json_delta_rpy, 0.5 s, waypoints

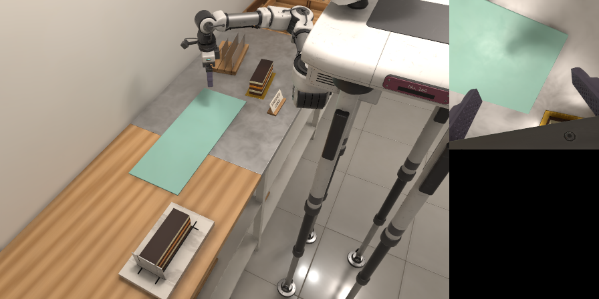R 668 -78 142, 0 0 -100, 57 -82 0, 110. Base. Camera 46 905 984, 33 -58 -74, -88 -47 -2

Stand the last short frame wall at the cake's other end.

{"arm": {"position": {"x": 57.6, "y": -183.1, "z": 3.4}, "rotation": {"roll": -0.1, "pitch": 0.0, "yaw": -14.0}}}
